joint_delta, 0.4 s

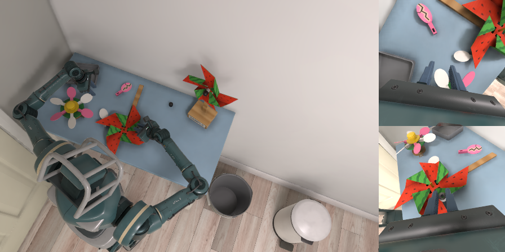R joints 76 22 -88 96 -83 39 -28, 438 118 101, -1 79 -62, 100 1 1, 18. L joints 39 73 -25 95 88 -93 142, 450 432 130, 17 -22 -96, -79 -61 0, 37. Torso joints 437. Base. Camera 15 -376 1612, 36 17 -92, 59 -80 8

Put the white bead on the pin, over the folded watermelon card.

R494466495510499508488482 B500500500
